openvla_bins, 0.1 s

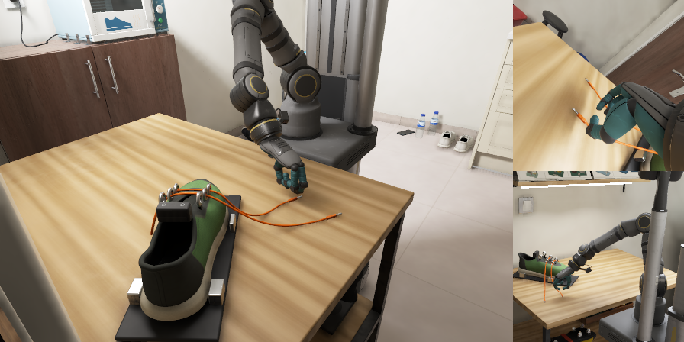R 70 42 671, 9 90 42, 54 31 -78, 6, tips 15 26 90, 15 53 92, 5 36 62. Base. Camera 1193, -4 -87 -48

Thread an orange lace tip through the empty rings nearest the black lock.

126 133 130 128 131 130 17 128 128 128 128 128 128 128 128 128 128 128 128
